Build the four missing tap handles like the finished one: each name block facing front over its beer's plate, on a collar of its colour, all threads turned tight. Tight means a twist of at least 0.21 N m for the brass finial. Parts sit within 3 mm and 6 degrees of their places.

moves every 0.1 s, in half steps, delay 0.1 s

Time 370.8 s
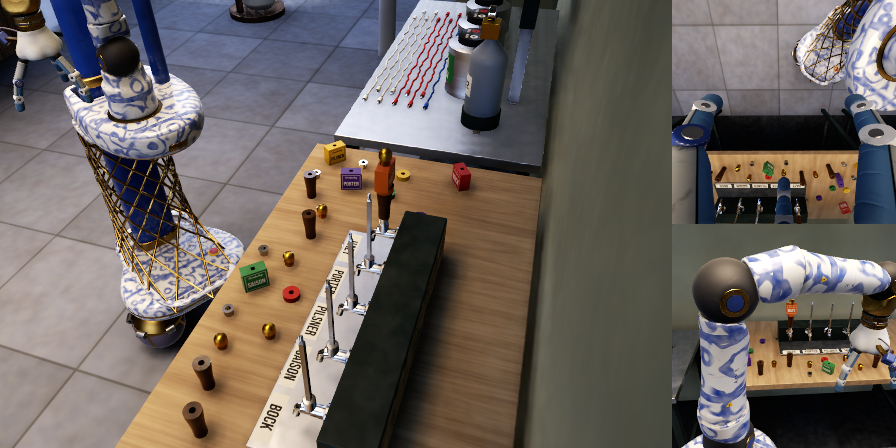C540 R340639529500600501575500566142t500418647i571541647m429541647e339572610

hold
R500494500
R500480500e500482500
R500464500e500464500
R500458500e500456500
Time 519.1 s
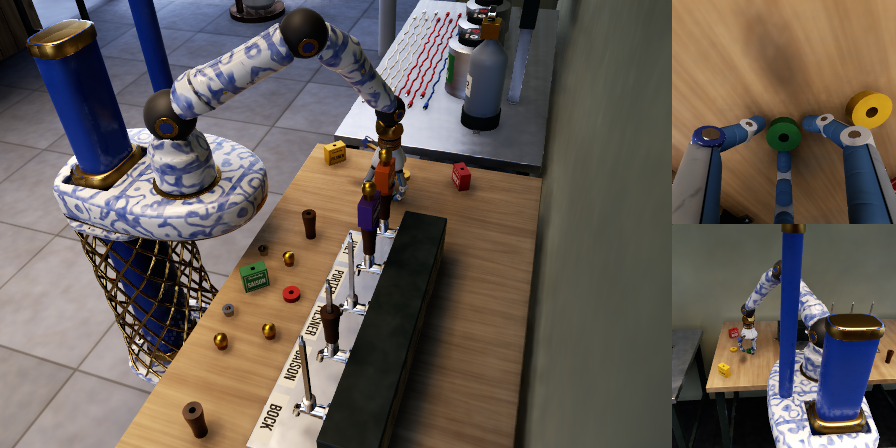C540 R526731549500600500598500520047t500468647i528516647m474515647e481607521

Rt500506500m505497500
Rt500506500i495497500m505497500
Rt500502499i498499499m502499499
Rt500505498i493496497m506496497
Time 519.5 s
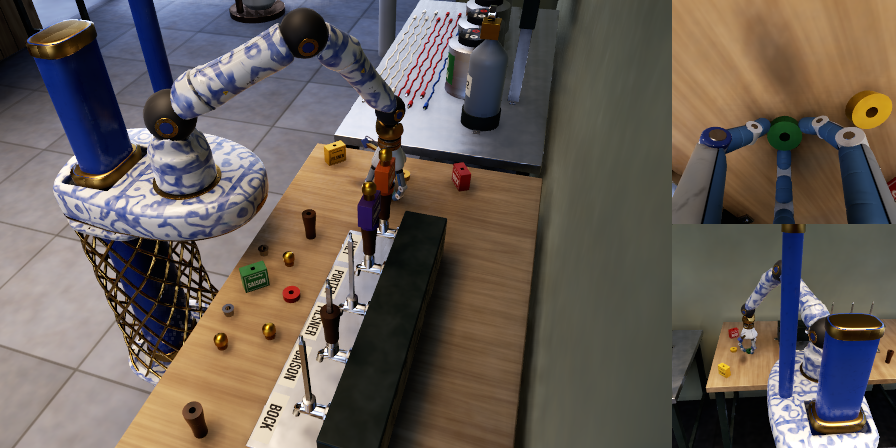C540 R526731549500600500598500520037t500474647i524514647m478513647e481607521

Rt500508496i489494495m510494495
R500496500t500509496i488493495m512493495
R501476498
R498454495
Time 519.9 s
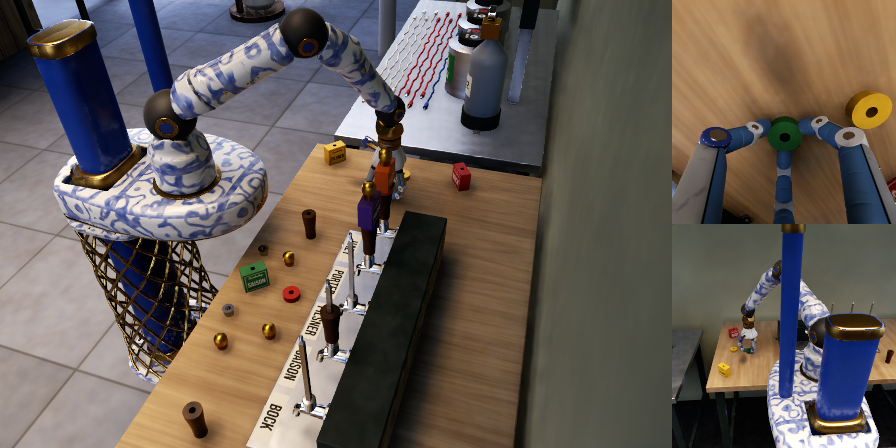C540 R527730549500600500598500520035t500475646i523513646m478512646e480607521

R494430480
R490414464e464440459
R489408453
R487410448
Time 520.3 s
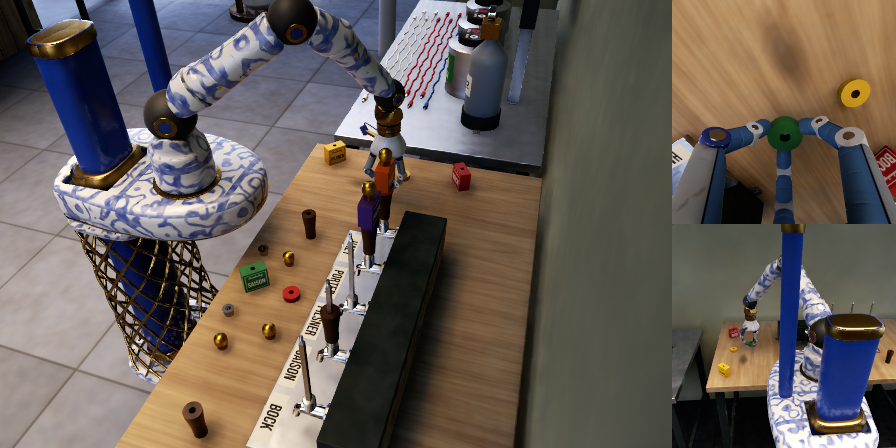C540 R525716545500600500598500520034t500475646i523513646m479512646e475596516

R487412448
R486410445500500500500
R486410445
R487410448
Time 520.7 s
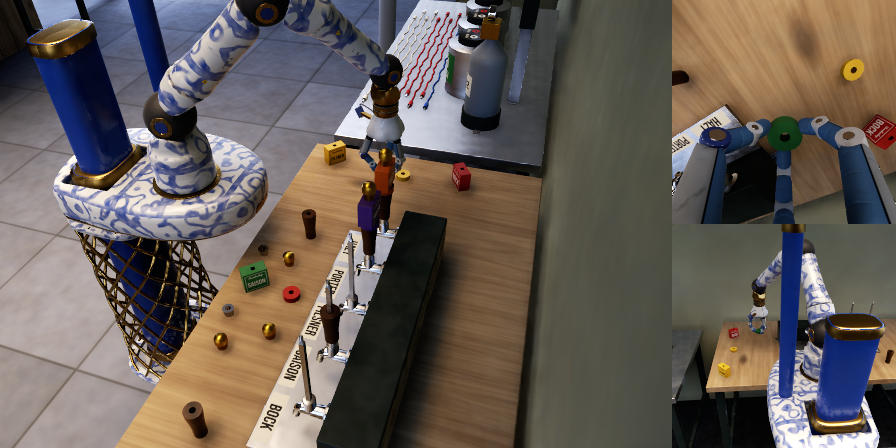C540 R523696533501600500598499520034t500475646i523513646m479512646e463583507

R487410448
R488408446
R488410446
R488410446
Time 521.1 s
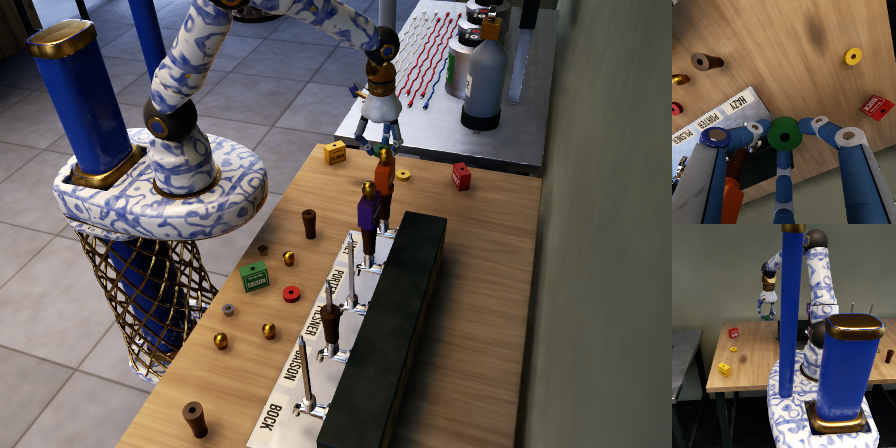C540 R520676521501600500598499520034t500475646i523513646m479512646e450574503

R487410448
R486414445
R485424438m511495495
R484436431
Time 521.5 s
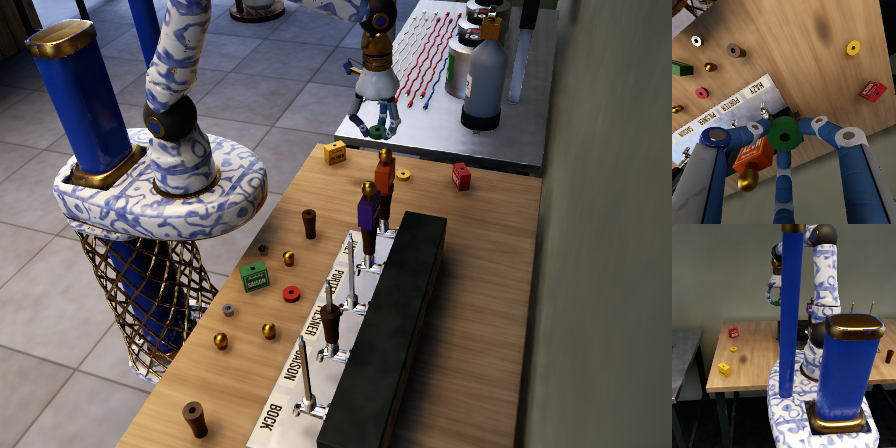C540 R517656509501600501598499520034t500475646i523513646m479512646e439569502

R482462416
R478490401
R476500396
R476500396497498501500
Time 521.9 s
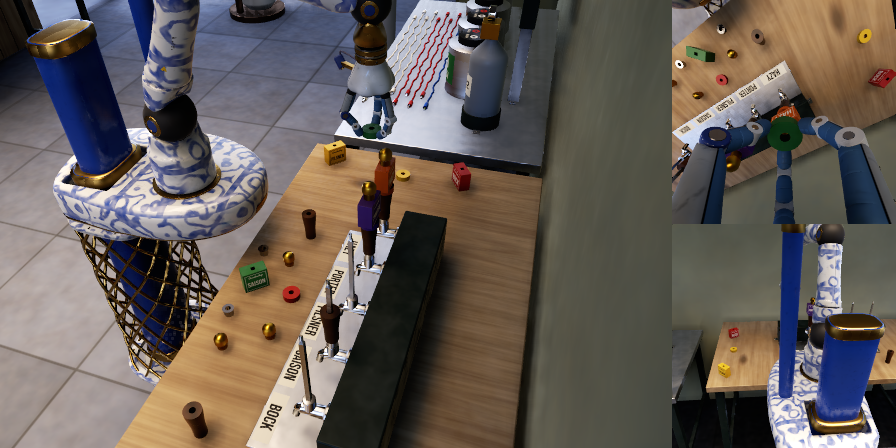C540 R512647491500600501598499520034t500475646i523513646m479512646e433567499

R477500399
R477502399
R475504398
R473504397
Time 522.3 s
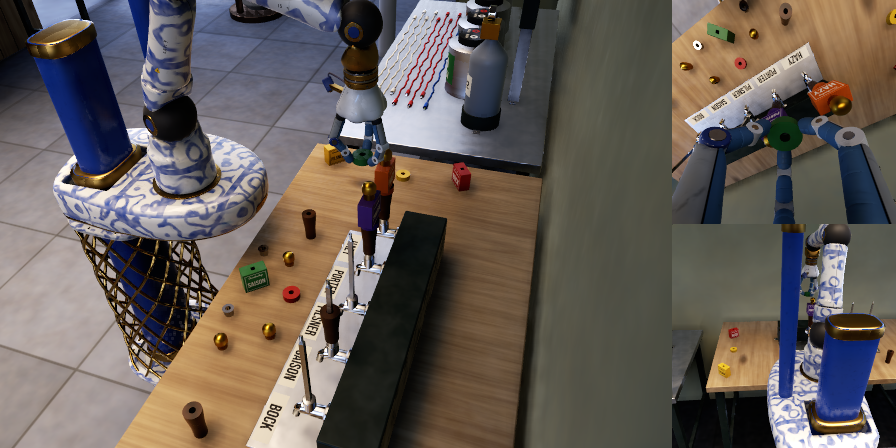C540 R507647468500600501598500521034t500475646i523513646m479512646e432567494

R475504398
R477506399e502516454
R475508398
R475508398
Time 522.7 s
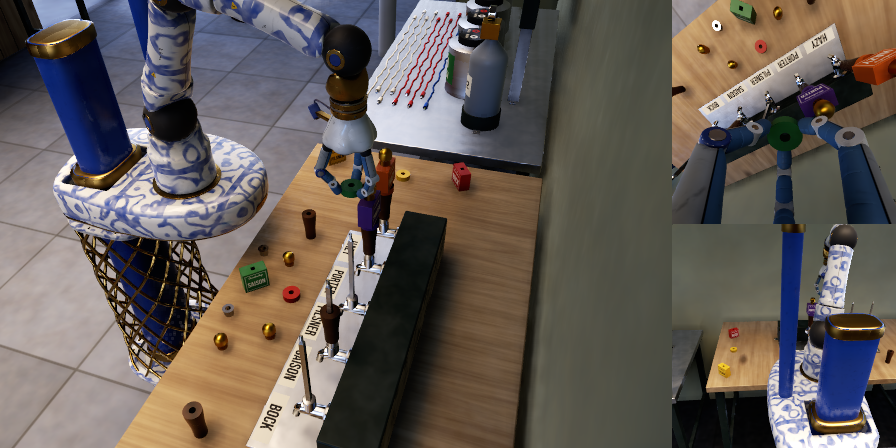C540 R501649443500600501598500521034t500475646i523513646m479512646e433571482

R477510399
R477512399
R476512400
R475512407
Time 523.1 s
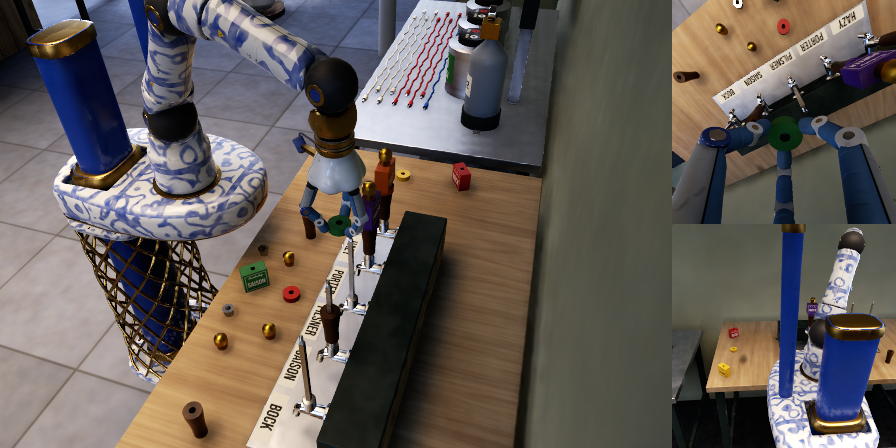C540 R496651423500600501598500521034t500475646i523513646m479512646e434576474

R482510425
R489506448
R494502475i487494495m510495496
hold
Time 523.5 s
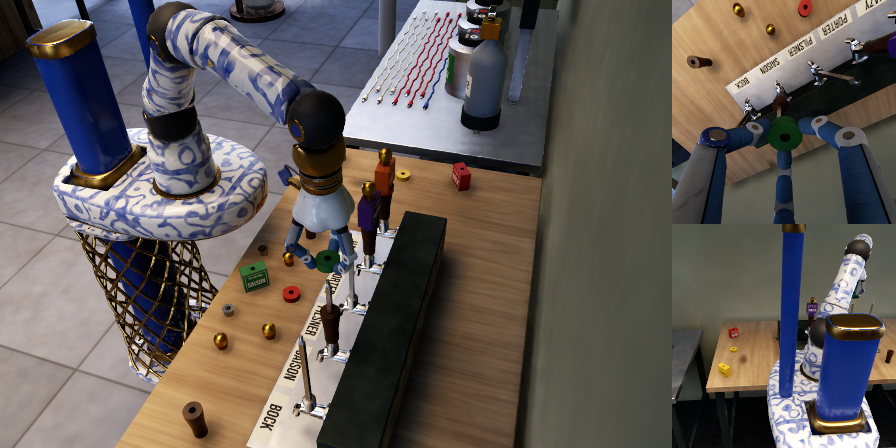C540 R492653406500600501598500521034t500475646i523513646m479512646e436583464

hold
hold
hold
R500514500
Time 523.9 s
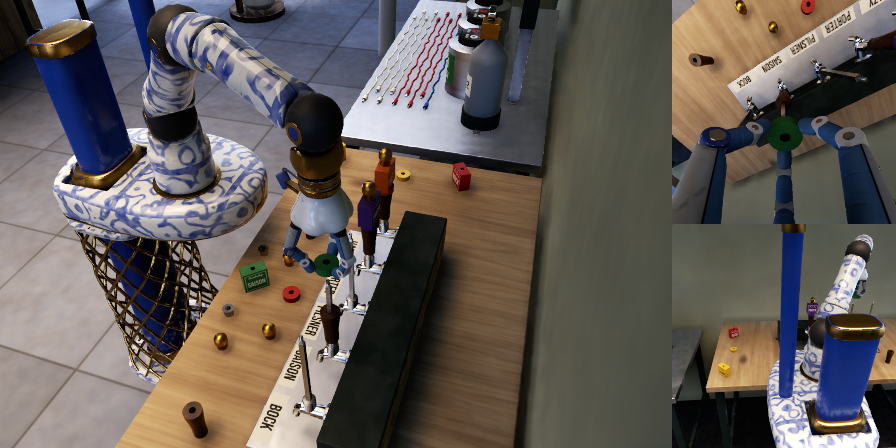C540 R492653405500600500598500521034t500475646i523513646m479513646e436583464

R500528500
R498532499
R498528499
R500526500498502499500
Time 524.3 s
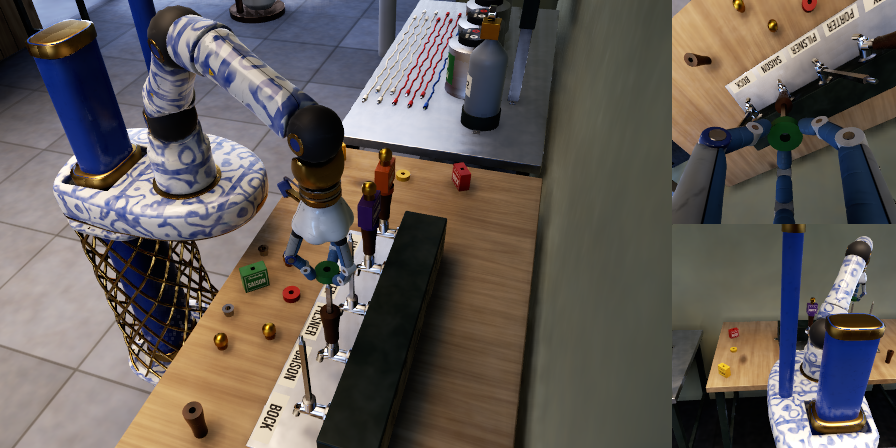C540 R492658405500600500598500521034t500475646i523513646m479513646e436584463

R500526500
R500526500
R500532500
R500540500
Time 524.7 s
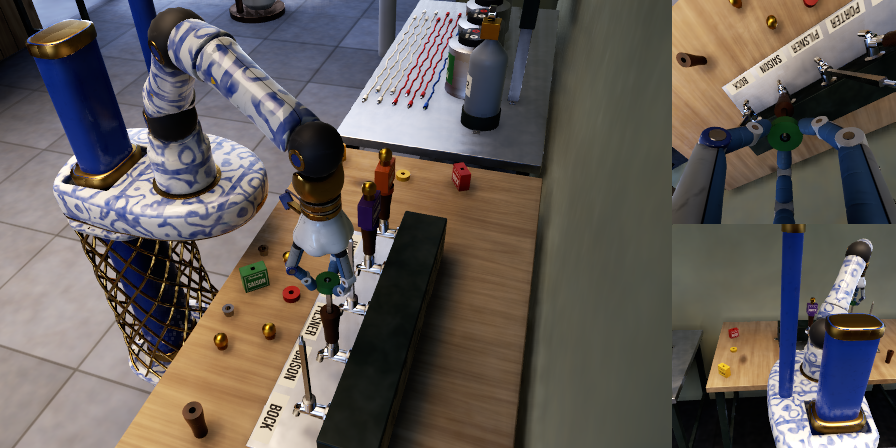C540 R492664405500600500598500520034t500475646i523513646m479513646e436584463

R500546500
R501544498
R500538500
R500528500
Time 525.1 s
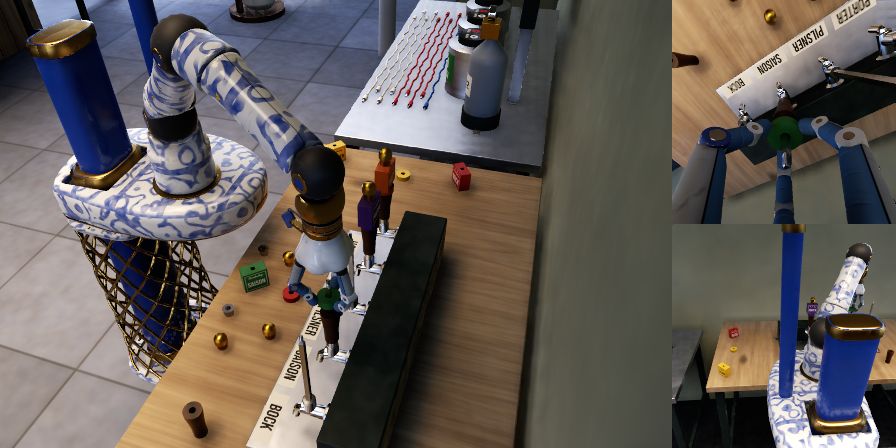C540 R492674405500600500598500520034t500475646i523513646m479513646e438587461

R500520500t500506498i490495496m508496497
R500512500t500502499i497498499m503499499
Rt500499500i501500500m499500500
Rt500499500i501501500m499501500
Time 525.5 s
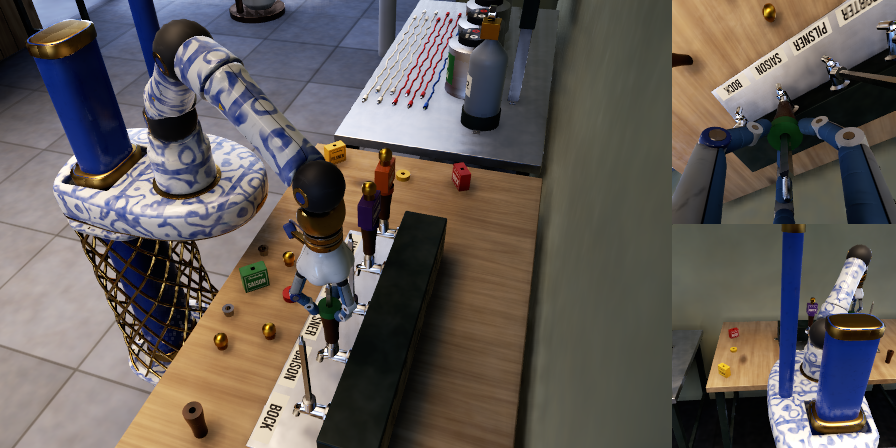C540 R492679405500600500598500520035t500475646i523513647m479513646e438588460

Rt500498500i501501500m498501500
Rt500498500i502501500m498501500
Rt500496500i503502500m497502500
Rm496502500
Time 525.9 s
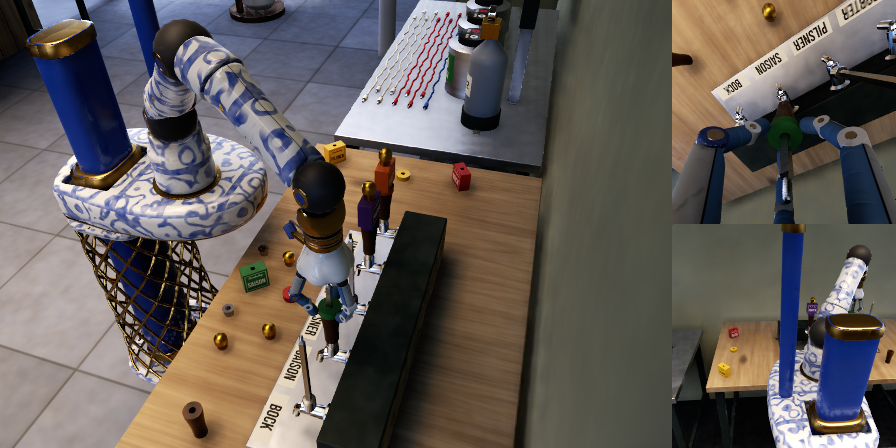C540 R492679405500600500598500520040t500473646i525515647m477514646e438588460

Rt500497500
Rt500498500
hold
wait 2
Rt500496500i502501500m497502500
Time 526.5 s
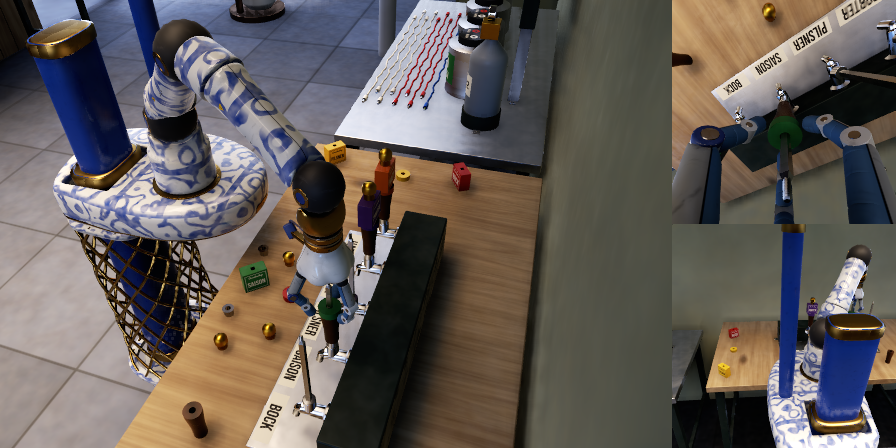C540 R492679405500600500598500520048t500469646i528516647m473516647e438588460

hold
Ri502501500
Rt500499500
R500490500t500499500i502501500m498501500
R500472500t500499500
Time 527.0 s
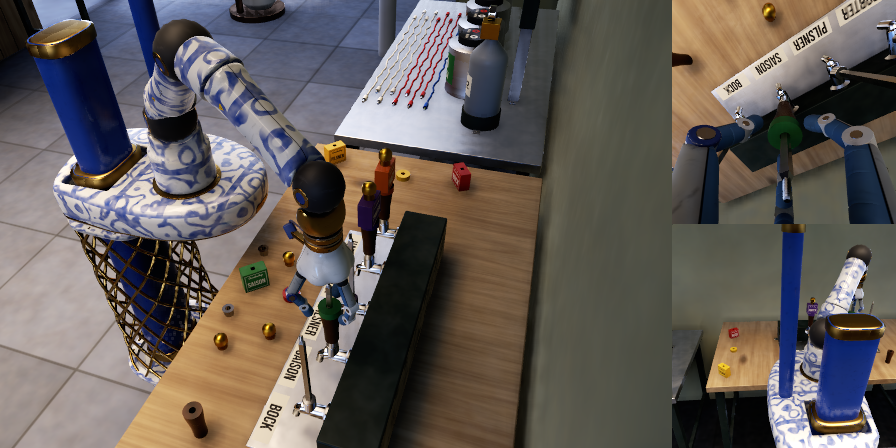C540 R492679405500600500598500520054t500465646i530517647m470518647e438588460

R499450502
R499430502
R498416504500498500500
R498414508502496501500
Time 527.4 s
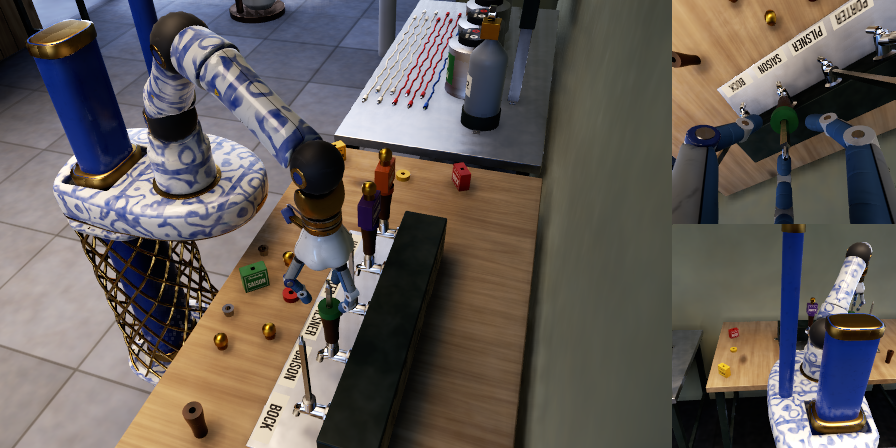C540 R492668405500600499598500520057t500464646i531518647m469518647e437585462

R499432530502492501500
R499466564500482500500
R498488585500476500500
R497494587500476500500
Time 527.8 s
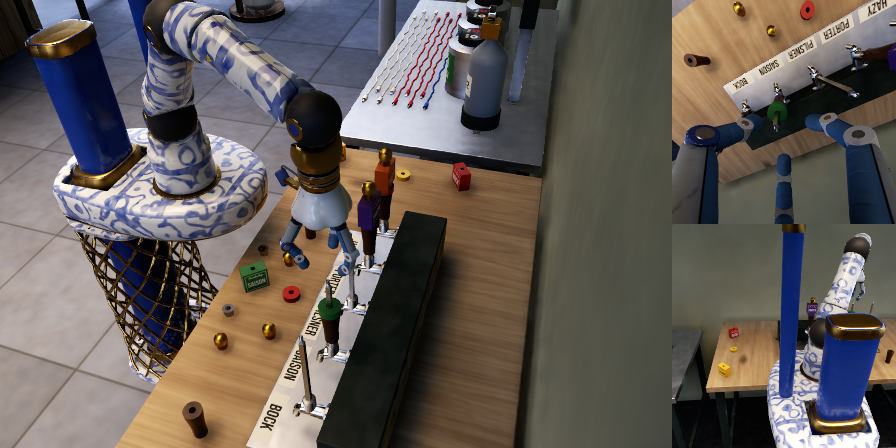C540 R491654412501600500596500528057t500464646i531518647m468518647e434579469

R497496572501480503500
R499496555501486503500
R498498532502492501500
R499500513
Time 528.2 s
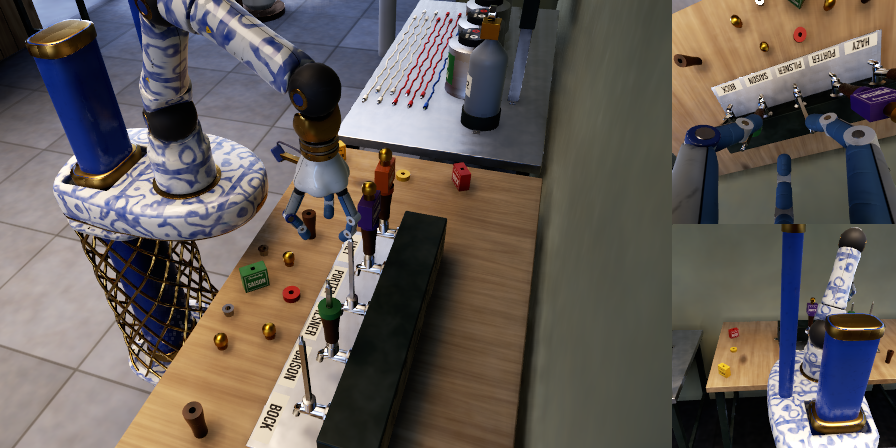C540 R491653428500600499591500542057t500464646i531518647m468518647e429572479

hold
hold
hold
B499497500
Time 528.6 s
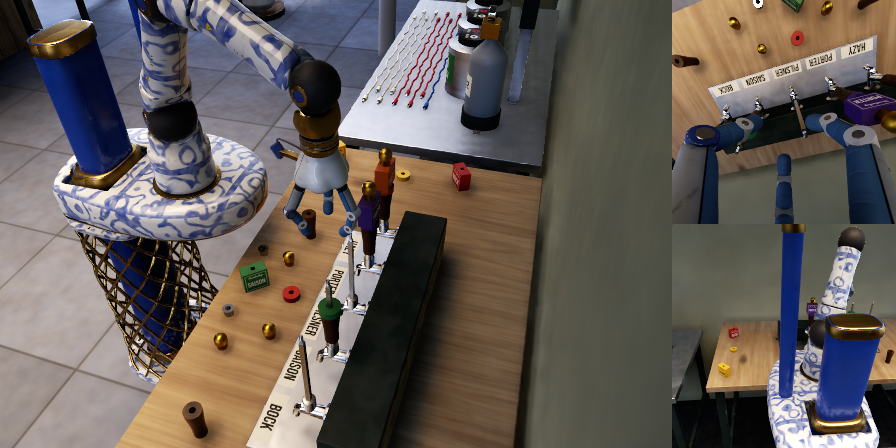C540 R491653430500600500590500543057t500464646i531518647m468518647e429571480

B497489500
B494479500
B492470500
B490466501
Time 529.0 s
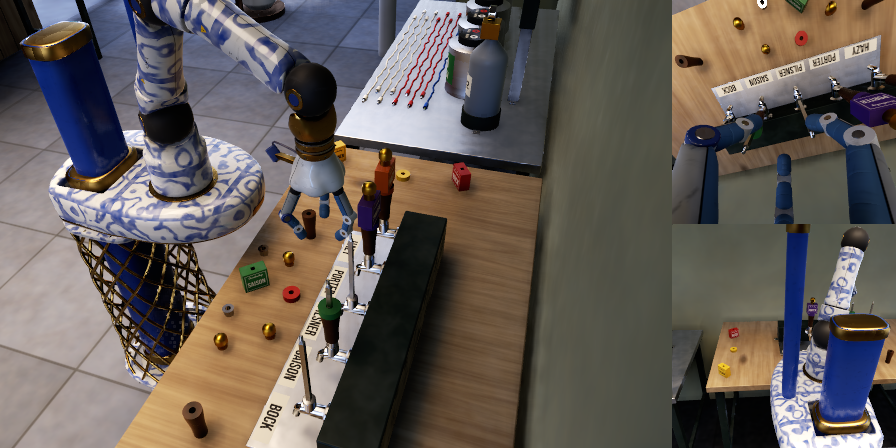C540 R488653426500600500590500543057t500464646i531518647m468518647e426571476

B490466501
B491469500
B494476500
B497487500
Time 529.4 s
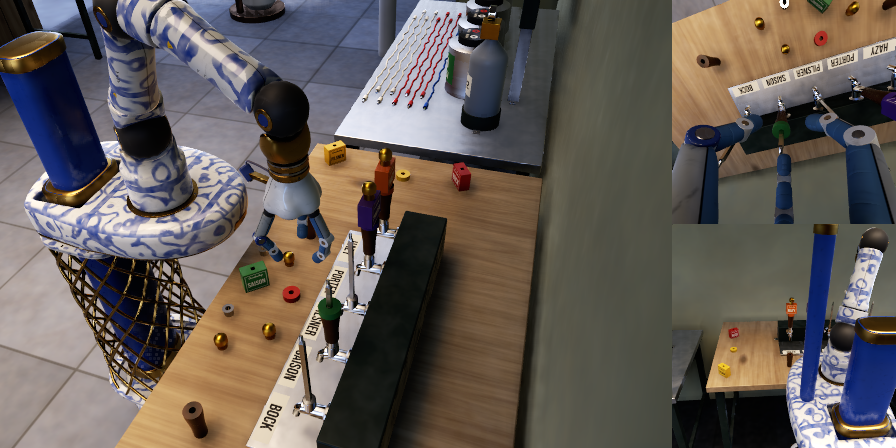C540 R479653413500600500590500543057t500464646i531518647m468518647e418571463

B499495500
B499495500
B499487500
B498479500
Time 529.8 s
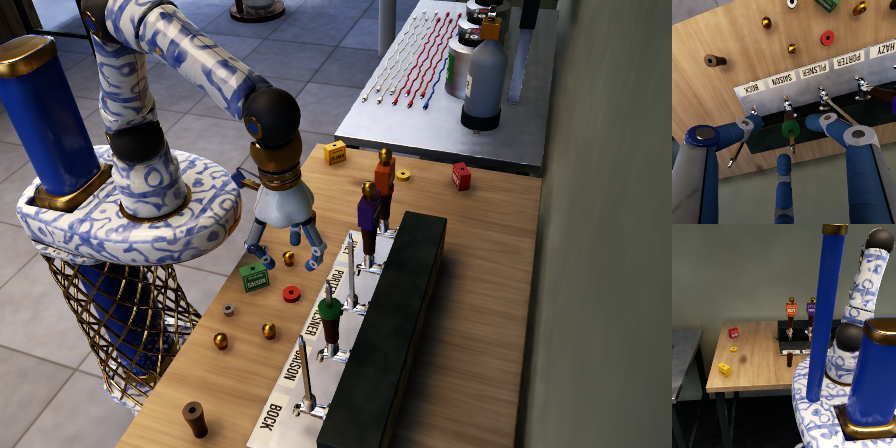C540 R477653410500600500590500543057t500464646i531518647m468518647e415571459

B498472500
B497467499
B497462499
B497457500
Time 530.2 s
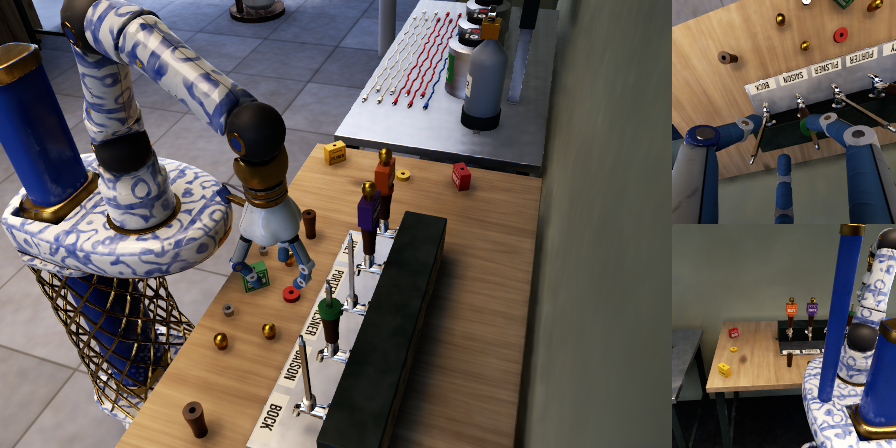C540 R472653399500600500590500543057t500464646i531518647m468518647e411571448

B497453500
B496451499
B496450499
B496449500
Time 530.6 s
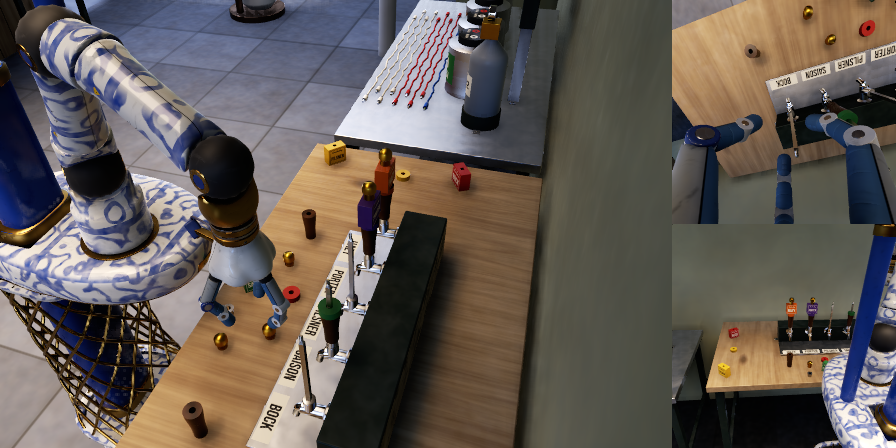C540 R464653379500600500590500543057t500464646i531518647m468518647e403571429

B496450500
B496451499
B496454499
B497457499
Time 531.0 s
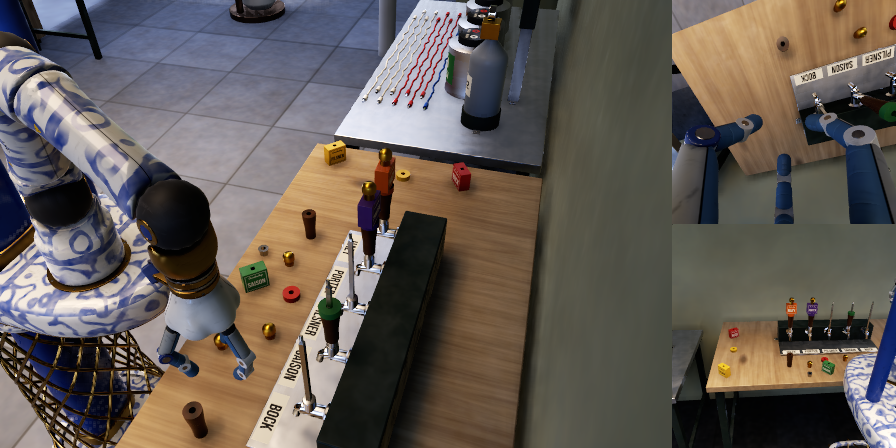C540 R455653359500600500590500543057t500464646i531518647m468518647e394571408

B497461500
B497467500
B498473500
B499479499
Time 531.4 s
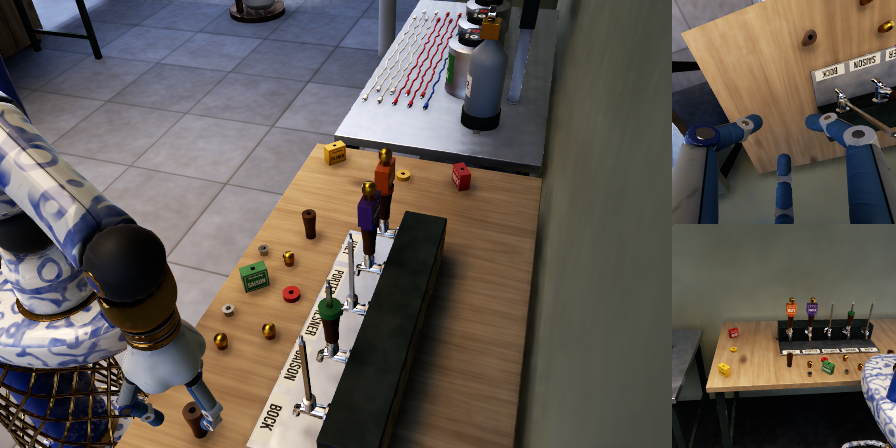C540 R448653342500600500591500543057t500464646i531518647m468518647e387571392

B499486500
B499493500
hold
hold
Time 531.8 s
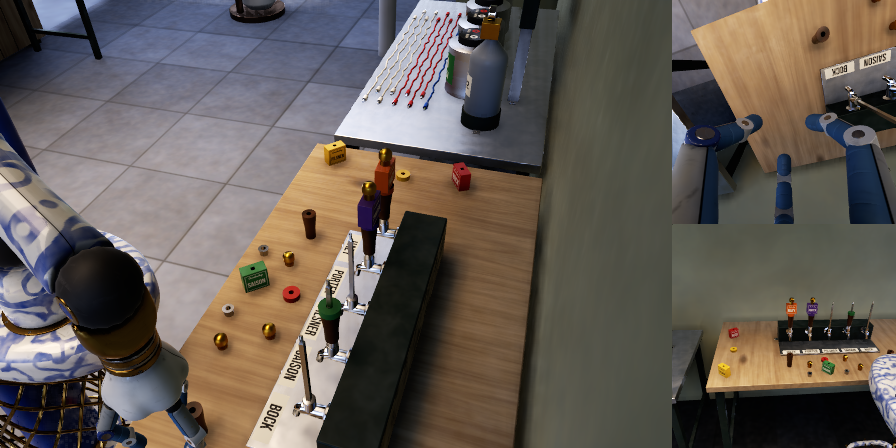C540 R445653336500600500591500542057t500464646i531518647m468518647e384571386

hold
hold
R499508522
R498520546
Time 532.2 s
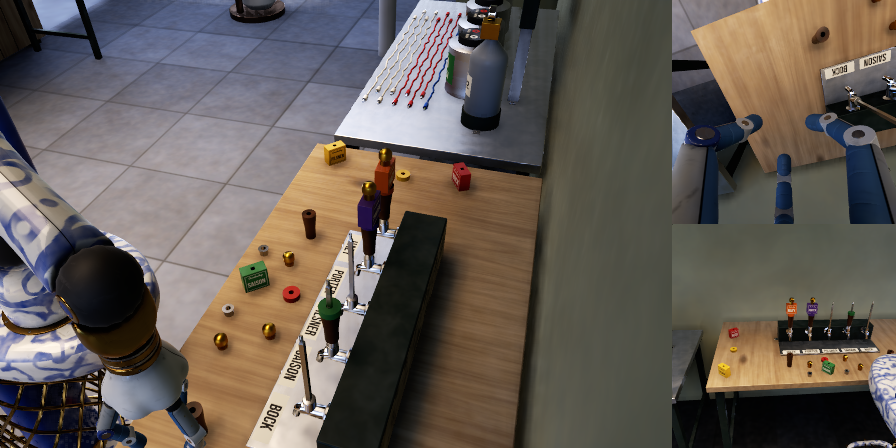C540 R445654337500600500591500542057t500464646i531518647m468518647e384571387

R500528571
R499536590
R498540598
R497540600
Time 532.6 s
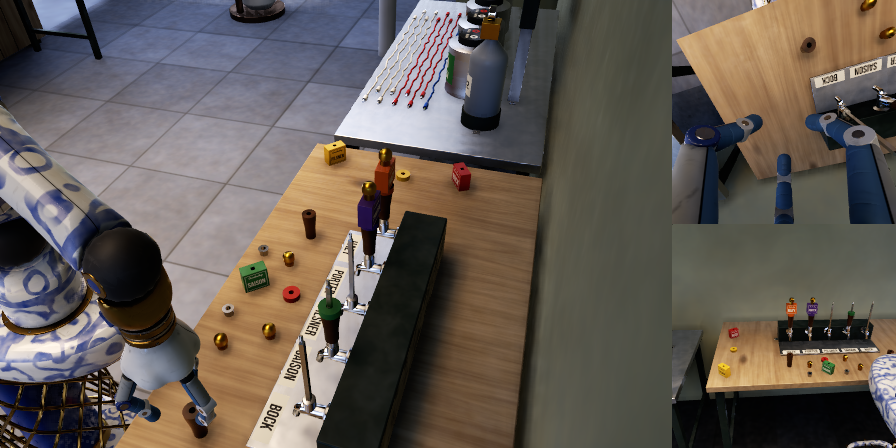C540 R445660351500600500591500542057t500464646i531518647m468518647e382568394

R496540598
R496540598
R498540598
R498540598
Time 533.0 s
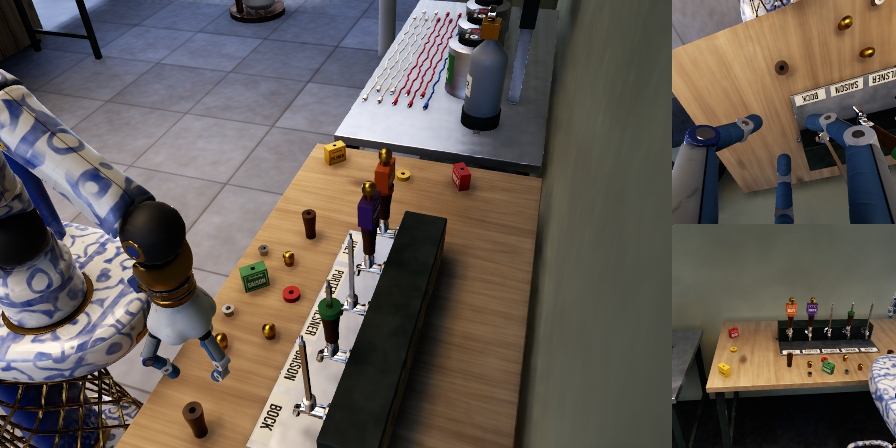C540 R444669373500600499591500542057t500464646i531518647m468518647e380565402

R498540598
R498540598
R497540600
R497540600
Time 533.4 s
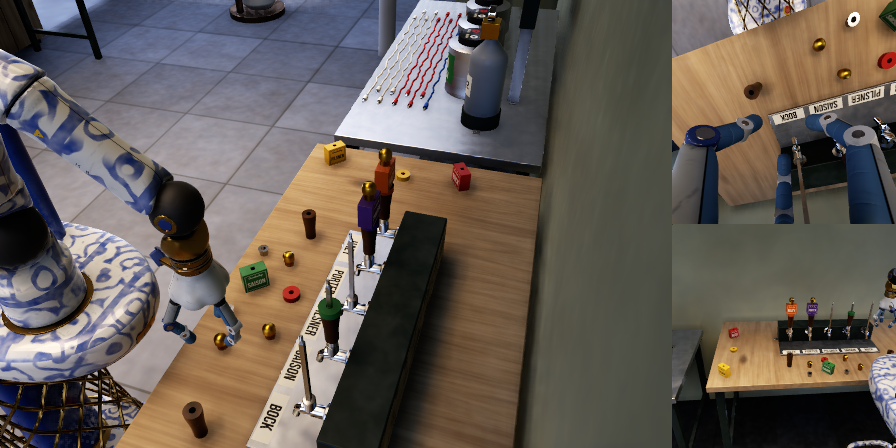C540 R444678395500600499591501542057t500464646i531518647m468518647e381564407

R498540598
R497540600
R498540598
R498540598503500499500
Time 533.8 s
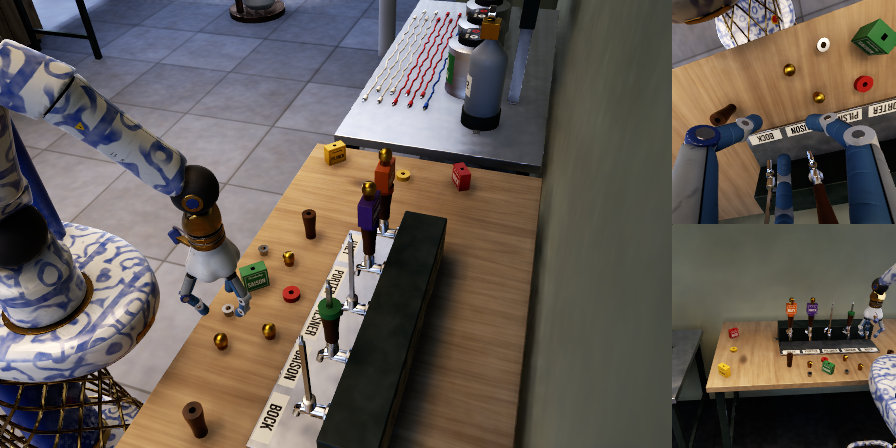C540 R443688420500600499590501543057t500464646i531518647m468518647e390566411

R498542598
R498540598
R497540600
R497540600
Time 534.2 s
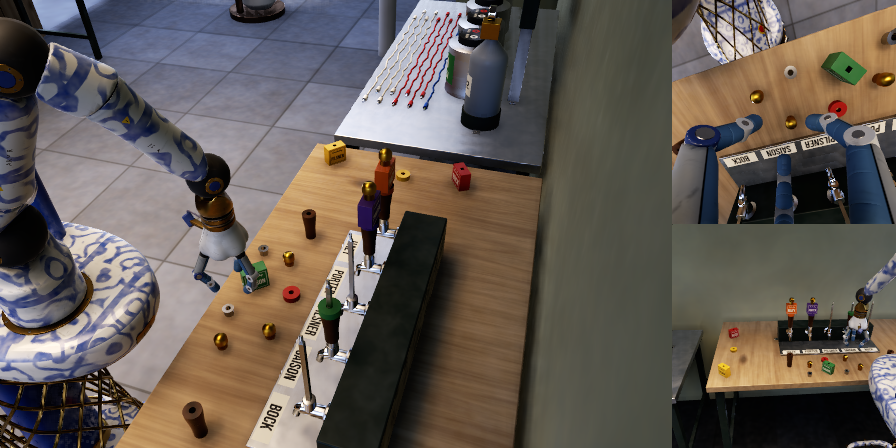C540 R443696439500600499590500543057t500464646i531518647m468518647e398570416

R496540598
R498538594
R496530573
R499520550
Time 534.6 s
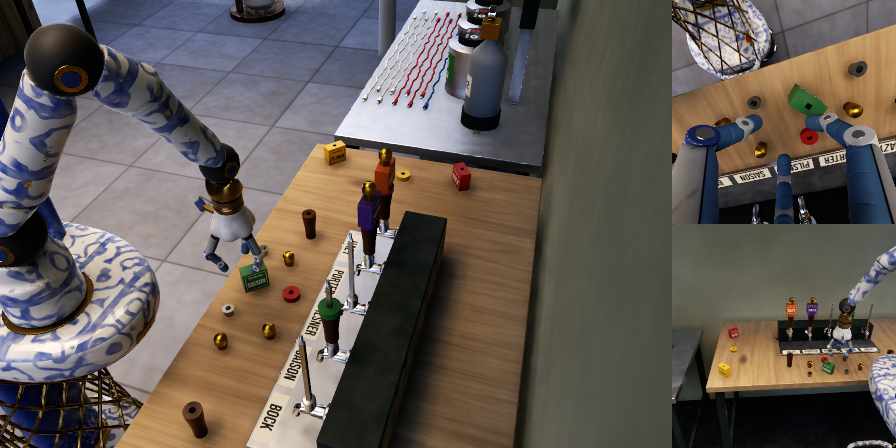C540 R442705461500600499590500543057t500464646i531518647m468518647e409576428

R500510524
R499502506502500501500
hold
hold
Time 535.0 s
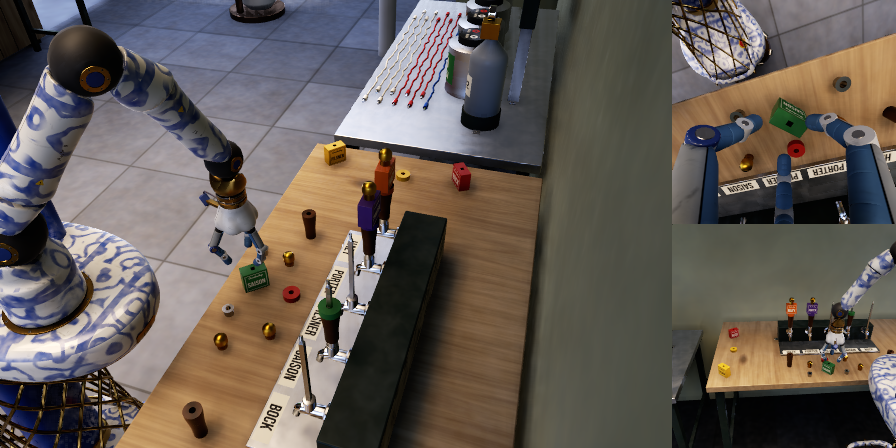C540 R442708468500600500591500543057t500464646i531518647m468518647e411579433

hold
R501520498t500502500i498499500m502498500
R500540496i496497499m504498499
R500548496t500506499i491495498m508495498
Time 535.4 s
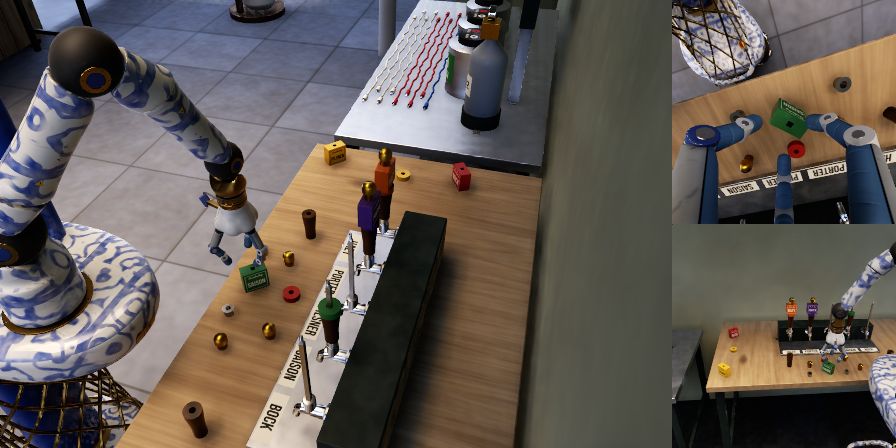C540 R442710468500600500591500543056t500464646i531518647m469518647e412580433

R499548497501500498500t500501500i498499499m501499500
R500540500i501501501
R500528500i504502501
R500512500
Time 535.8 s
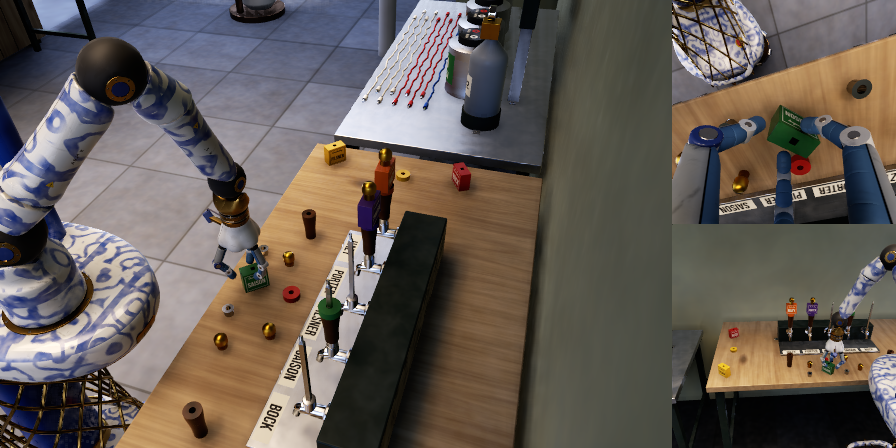C540 R442720467500600500590500543048t500467646i527515646m472516646e418585438

hold
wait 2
Rt500502500i497499500m502499500
Rt500504500i495497500m504498500
hold
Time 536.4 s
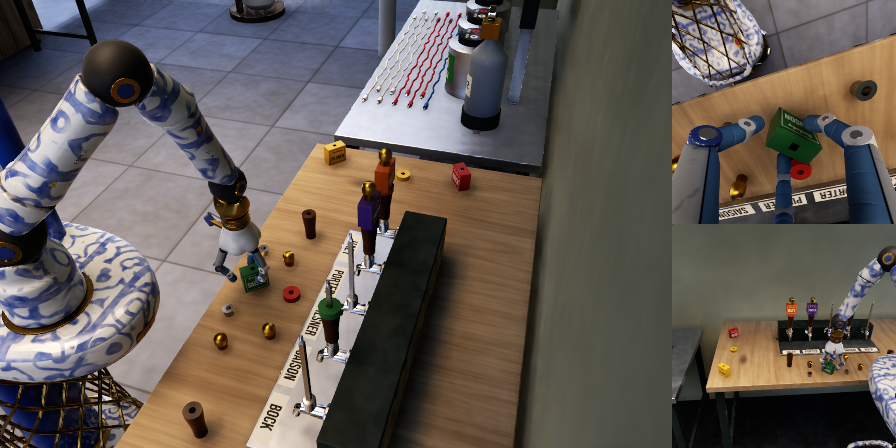C540 R442722467500600500590500543051t500467646i529517647m471516646e418586439

Rt500504500i495497500m504498500
Rt500504500i495497500m504498500
Rt500504500i495497500m504498500
Rt500504500i495497500m504498500
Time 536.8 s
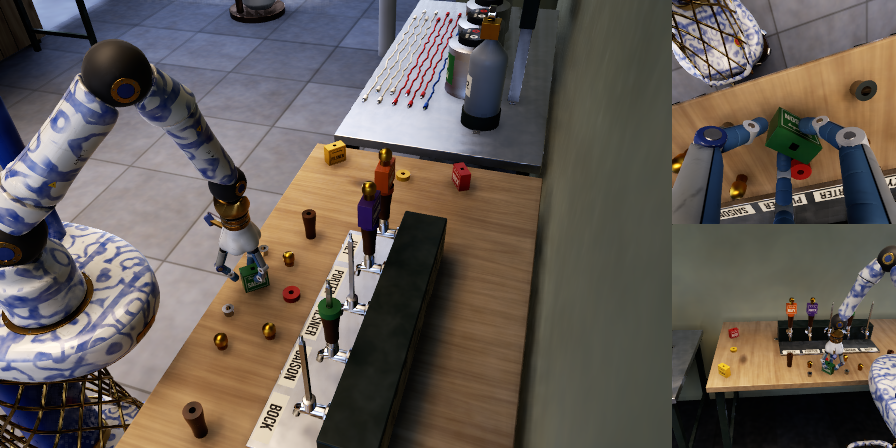C540 R442722467500600500590500543039t500472646i523513647m476514646e418586439

Rt500504500i498499500m504498500
Rt500504500i500500499m500501500
Rt500504500
Rt500499500i497499499m502499499
Rt500502499i492496498m508495498
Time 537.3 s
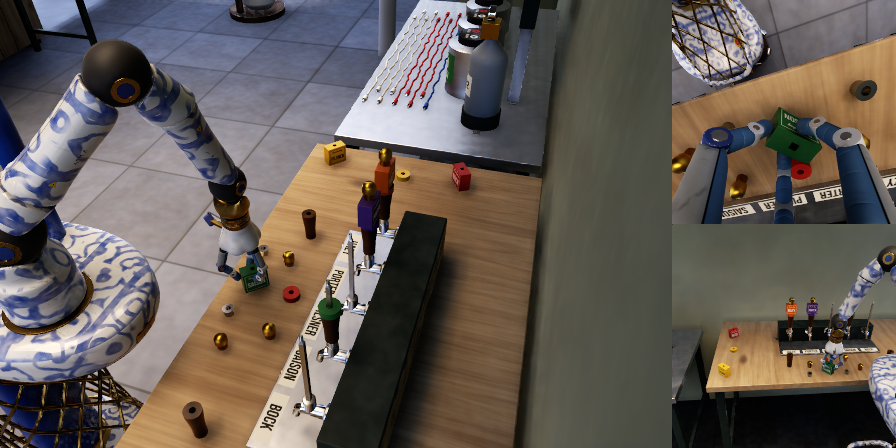C540 R442722467500600500590500543033t500477646i522512647m477513647e418586439

Rt500505498i488494496m511493496
Rt500508497i487493495m513493495
R501496498
R501478498i488495495
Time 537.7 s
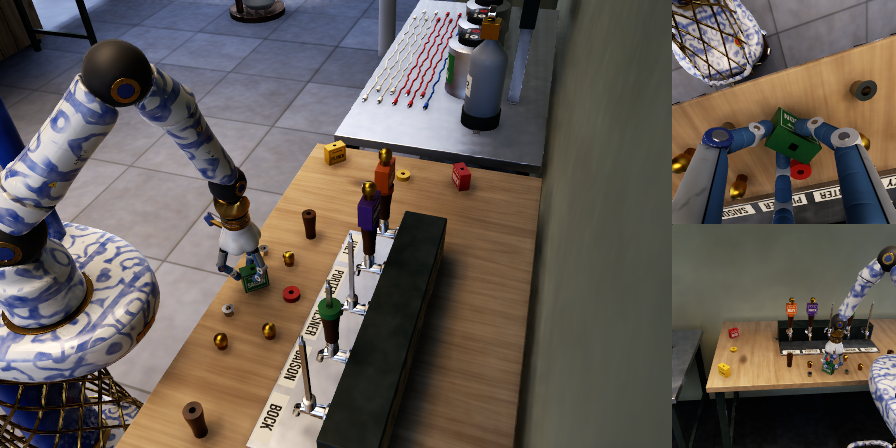C540 R442722467500600500590500543030t500478646i520510646m478511647e418586439

R503456495500498500500e483476466
R516436476500492500500e478468443
R532424455500484500500e472464434
R541422446500480500500
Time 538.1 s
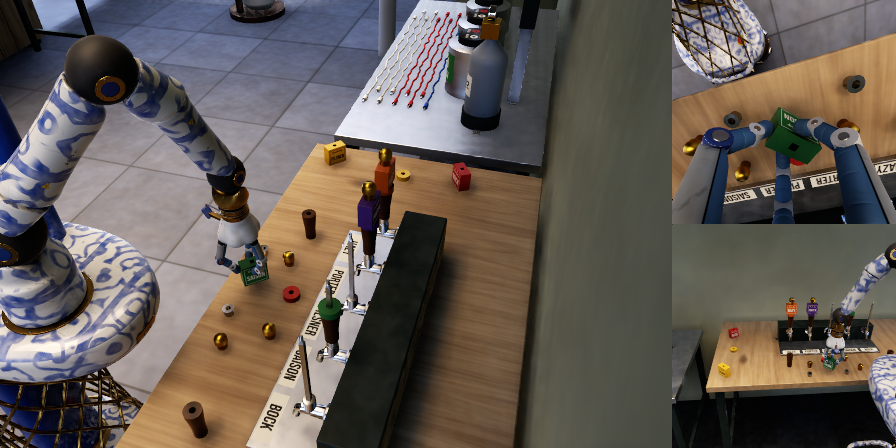C540 R443713465501600500589499545030t500478646i520510646m478511647e415581431

R542424443499478502500
R544424439499478502500
R546424440500478500500
R546426440500476500500
